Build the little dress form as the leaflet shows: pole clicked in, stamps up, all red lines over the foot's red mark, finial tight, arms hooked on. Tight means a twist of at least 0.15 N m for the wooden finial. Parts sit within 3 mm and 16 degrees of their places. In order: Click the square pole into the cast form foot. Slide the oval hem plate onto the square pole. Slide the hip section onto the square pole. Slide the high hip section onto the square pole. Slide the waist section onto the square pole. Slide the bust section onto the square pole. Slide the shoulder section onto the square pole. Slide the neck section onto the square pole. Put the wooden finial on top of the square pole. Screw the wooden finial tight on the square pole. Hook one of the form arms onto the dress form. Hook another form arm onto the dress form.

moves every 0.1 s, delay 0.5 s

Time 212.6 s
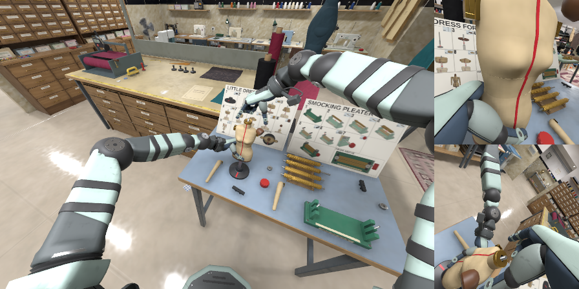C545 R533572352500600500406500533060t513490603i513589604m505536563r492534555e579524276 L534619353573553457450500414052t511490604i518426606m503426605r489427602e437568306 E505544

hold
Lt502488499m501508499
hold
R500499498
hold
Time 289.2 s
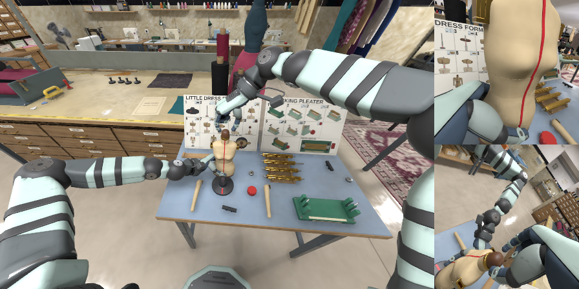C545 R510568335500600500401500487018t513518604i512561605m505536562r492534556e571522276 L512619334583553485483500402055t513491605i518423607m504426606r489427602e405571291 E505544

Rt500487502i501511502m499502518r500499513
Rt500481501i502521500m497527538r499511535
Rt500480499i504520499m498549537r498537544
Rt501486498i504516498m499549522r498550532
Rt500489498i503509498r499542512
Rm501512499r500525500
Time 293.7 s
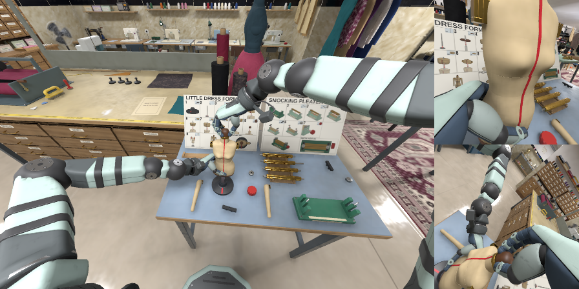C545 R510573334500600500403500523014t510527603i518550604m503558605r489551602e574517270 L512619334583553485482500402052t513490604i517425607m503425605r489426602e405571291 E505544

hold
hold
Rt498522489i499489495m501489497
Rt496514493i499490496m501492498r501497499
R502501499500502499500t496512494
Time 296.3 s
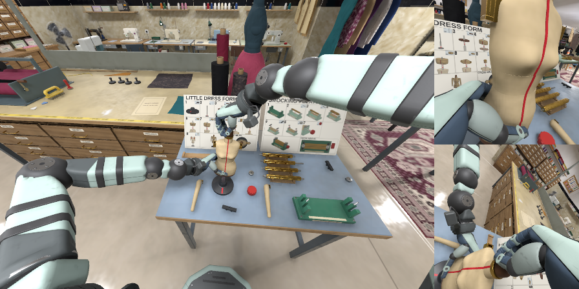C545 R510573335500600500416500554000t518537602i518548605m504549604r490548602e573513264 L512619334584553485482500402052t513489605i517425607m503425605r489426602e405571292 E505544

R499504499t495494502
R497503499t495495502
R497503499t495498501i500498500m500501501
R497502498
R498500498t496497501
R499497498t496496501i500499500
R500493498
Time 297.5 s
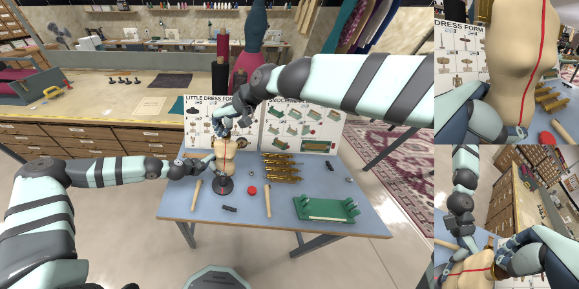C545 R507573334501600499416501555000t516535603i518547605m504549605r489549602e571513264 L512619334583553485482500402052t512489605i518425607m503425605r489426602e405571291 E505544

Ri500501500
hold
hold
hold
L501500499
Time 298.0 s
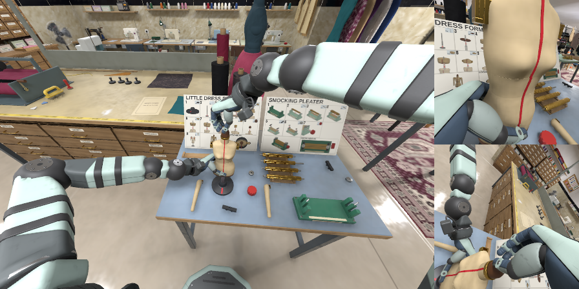C545 R507568334500600499416501555005t513531604i518549605m504549605r489550602e570512263 L512619334583553485482500402052t511490604i518425607m503425605r489426602e405571291 E505544

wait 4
R502499499500492500500t500496500i500504500m500504500r500505500
R504498500500484500500t500493500i500508500m500508500r500508500
R505499501500480500500t500490500i500510500m500511500r500510500 Lt500470492i499510501m501516498
R505499500501480501500t500489500i500511500m500511500r500511500
R504498499501479501500t500490500i500509500m500509500r500509500
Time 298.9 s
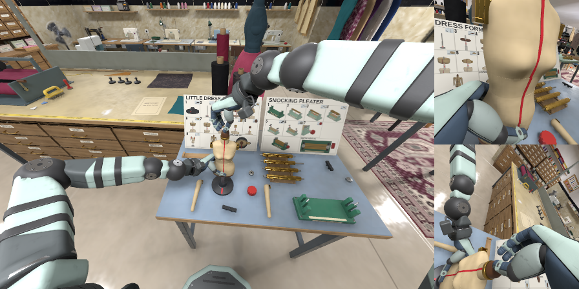C545 R507568334500600499416501555008t513529604i518550605m504549605r489550602e570512263 L512619334583553485482500402052t511490604i518425607m503425605r489427602e405571291 E505544

R504498500500479500500
R504499500500480500500
R504499500500481500500
R504498499500482500500
R503498499500484500500 Lt501469492i499509500m500515498r501505500
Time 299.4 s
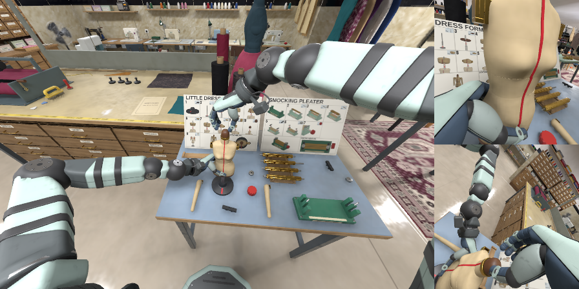C545 R508567334500600500404500528031t512518604i518561605m504562605r489562602e572515267 L512619334583553485483500402052t511490604i518425607m504426605r489427602e405571291 E505544

R502499499500490500500
hold
hold
hold
hold
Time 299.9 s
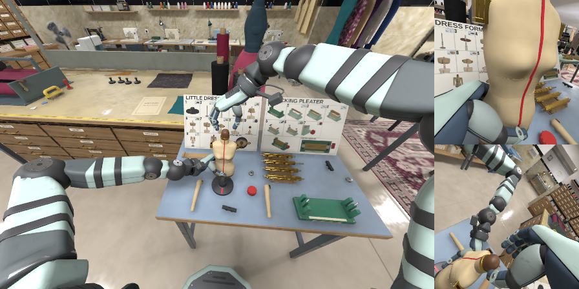C545 R510566335500600500400500491040t512513604i518565605m504566605r489566602e571521275 L512619334583553485483500402052t511490604i517426607m504426605r489427602e405571291 E505544

R501506499t500503500i500498500m500498500r500498500
R501512500t501508500i500496500m500499500
R502514500t500501500i500499500r500499500
R502512499t500504500i500498500m500499500r500499500
R501509499t500498500i500500501
R501507499
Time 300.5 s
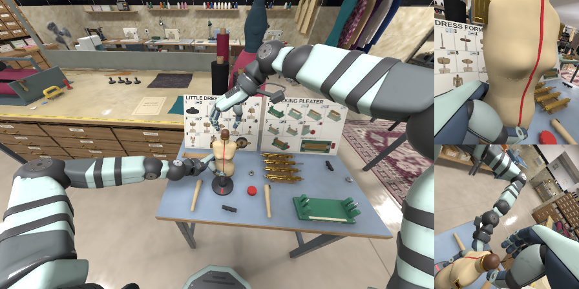C545 R510566335500600500401500487040t512513604i518565605m504566605r489566602e571522276 L512619334583553485482500402052t512490604i517425607m503426606r489427602e405571291 E505544

Ri500501500
hold
Lt502469493
hold
Rt500501500i500498500m500499500r500498500
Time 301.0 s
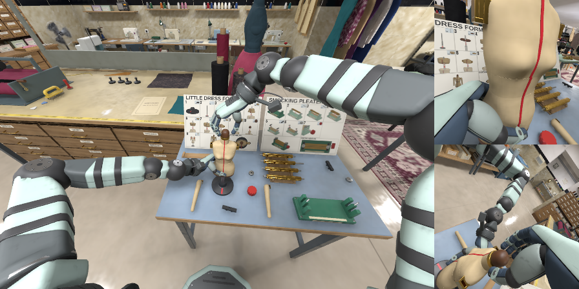C545 R510572335500600500401500487033t513517604i518563605m504564605r489564602e571522277 L512619334583553485482500402052t512490604i517425607m503426606r489427602e405571291 E505544

R501500499501500501500t500505500i500495500m500496500r500495500
Rt500508500i500491500m500492500r500492500
Rt500510500i500490500m500490500r500490500 L501499499
Rt500506501i500496500m500495501r500495500
R501499499t500503499i500497499m500502500
Rt501514495i499491497m500499498
Rt503524489i499484494m500495497
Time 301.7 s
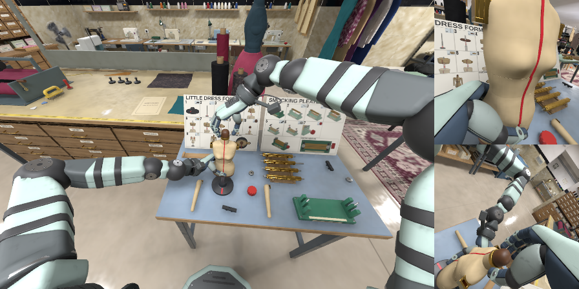C545 R510573335500600500401500487033t513517604i518561605m504562605r489562602e571522277 L512619334583553485482500402052t512490604i517425607m503426606r489427602e405571291 E505544

Rt503524490
Rt503526489i499480493m500490497r500499500
Rr500496500
hold
hold
Rt502514496i500490498m501495499r500501500
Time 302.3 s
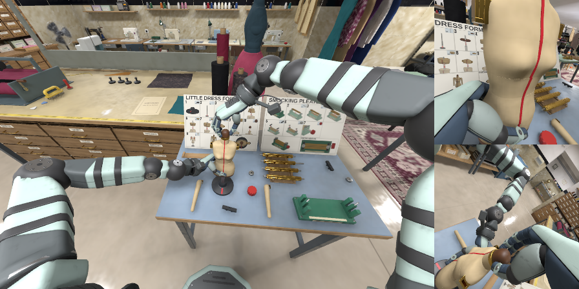C545 R510573335499600501401499487019t513526603i518557605m503557605r489554602e571522277 L512619333583553485482500402052t512490604i517425607m503426606r489427602e405571291 E505544

Rt500501500i501500500m500501500r500502500
Rt500499500i500501500r500503500
Rm500501500
Rt500499500i499500500m500501500r500502500
Ri500501500m500502500r500502500
Rt500497500i500503500m500504500r500504500
Ri500503499m500502500
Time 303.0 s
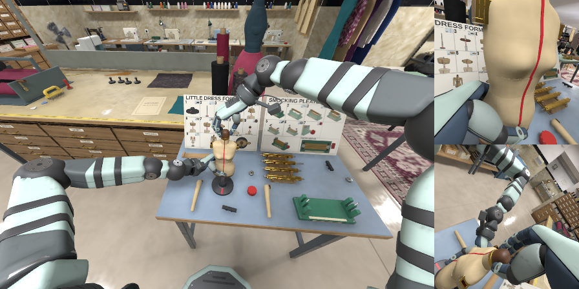C545 R510573335499600501401499487021t512524604i518558606m503557605r489552602e572523277 L512619334583553485482500402052t512490604i517425607m503426606r489427602e405571291 E505544

Rt500497500r500504500
Rt500497500i500499500r500505500
R501499498i500499500
R501498498499501499500t501498500
R501497498
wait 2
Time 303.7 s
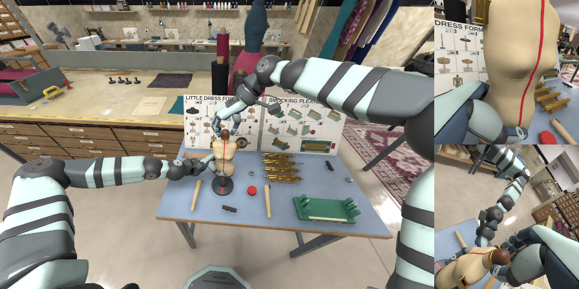C545 R510573335499600501401499487028t512521604i517562605m503560605r489558602e571522277 L512619333583553485482500402052t512490604i517425607m503426606r489427602e405571291 E505544

hold
R501499499501499500500t500502500i500497500m500497500r500496500
Rt500506500i500494500m500493500r500493500
R501500498500499501500t500509500i500491500m500490500r500490500
Rt500509500i500501500m500495500r500495500
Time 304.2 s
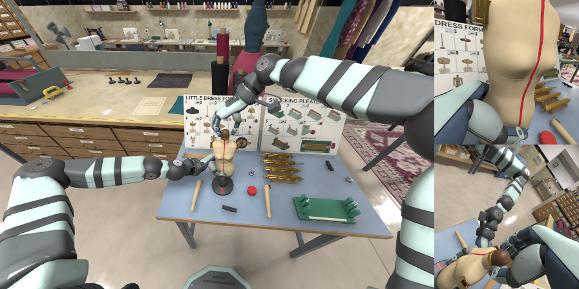C545 R510573335500600500401500488030t513518604i517561605m503560605r489562602e571522276 L512619333583553485482500402052t512490604i517425607m503426606r489427602e405571291 E505544

R502500499500500500500t500503499i500497499m501500499r500497500
Rt502514495i500491497m501497498
Rt503522491i500484495m501493496
hold
Rt502522491i499483494m500490496r500498500
Rt502523491i499482494m500490497
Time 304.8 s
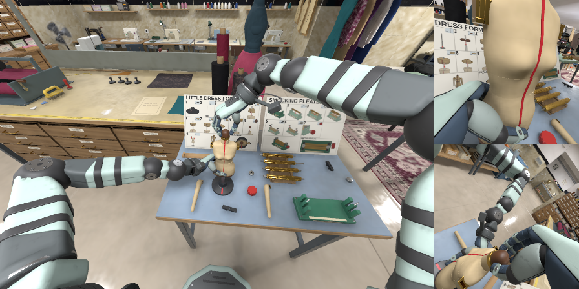C545 R510573335500600500401500487020t513524605i517558606m503555606r489553602e571522277 L512619333583553485482500402052t512490605i517425607m503426606r489427602e405571291 E505544

R501499497
Rt503524490 Lt503469492
Rt504526489i499482494
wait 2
R502499497500507500500
R502499497500514500500
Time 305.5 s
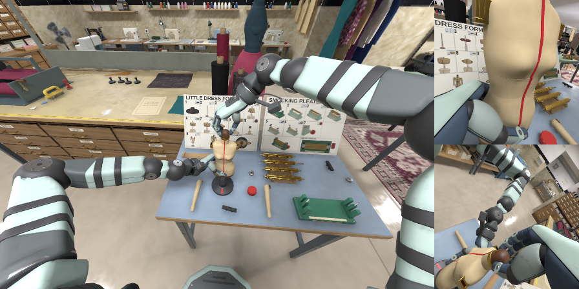C545 R510573335500600500401500487017t512526604i518556605m503555605r489550602e571522276 L512619333583553485482500402052t512490604i517425607m503426606r489427602e405571291 E505544

R502499497500518500500
R502499498500518500500
R502499498500518500500t507526489m501489496
R502499498500517500500
R502499498500512500500t510526489
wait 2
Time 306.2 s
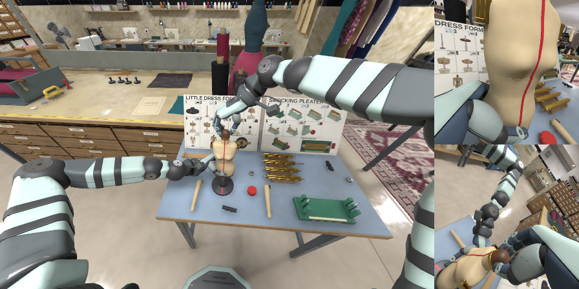C545 R510573335500600500400500506018t510526604i518556605m503556606r489550602e573519271 L512619333583553485482501402052t513490604i517425607m503426606r489427602e405571291 E505544

R501499499500505500500
R501499499500509500500t511526488m501488495
R501499499500511500500
R501499500500510500500
hold
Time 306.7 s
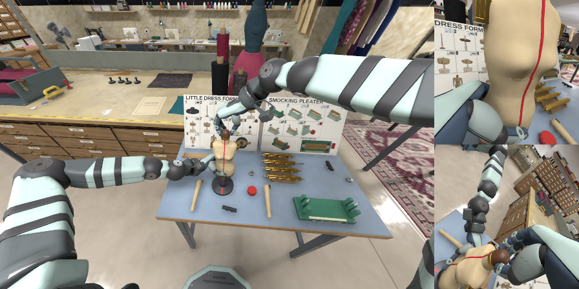C545 R510573334500600500403500525017t508526603i519556605m503556606r489550602e574516268 L512619333583553485482501402052t513490604i517425607m503426606r489427602e405571291 E505544

R501499499501503500500
hold
hold
R501499499500500500500
hold
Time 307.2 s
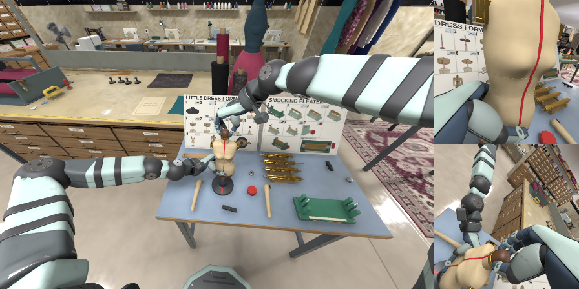C545 R510573335500600500407500537016t513527604i519555605m503556606r489550602e573515266 L512619334583553485482501402052t513490604i517425607m503426606r489427602e405571291 E505544

R501499499500501500500
R501499499500506500500
R501499499499510500500
R501499499499508500500
hold
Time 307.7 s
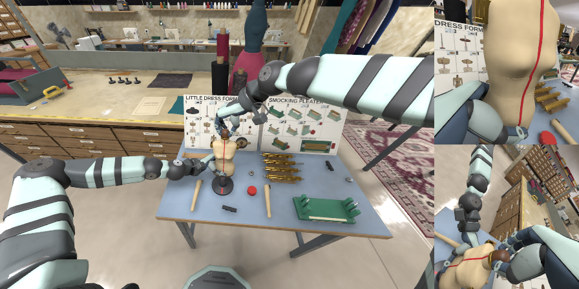C545 R510573335500600500408500539016t514527604i519555605m503556605r489550602e573514266 L512619334583553485482501402052t513490604i517425607m503426606r489427602e405571291 E505544

hold
R501498499501507499500
R501498498501512499500t505525489i498482494e499497495
R501499497501510500500 Lt501470493
hold
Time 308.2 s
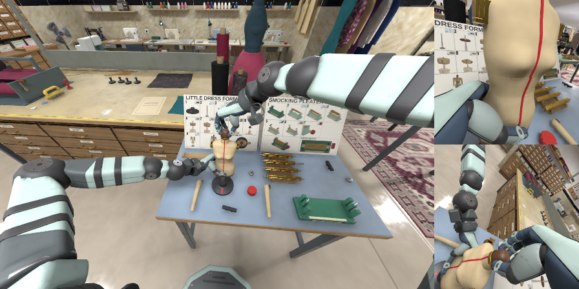C545 R510573335500600499412500548016t514527604i519555605m503556605r489550602e573513265 L512619334583553485482501402052t513490604i517425607m503426606r489427602e405571291 E505544

hold
hold
hold
R501498499499506500500
R501498499499511500500
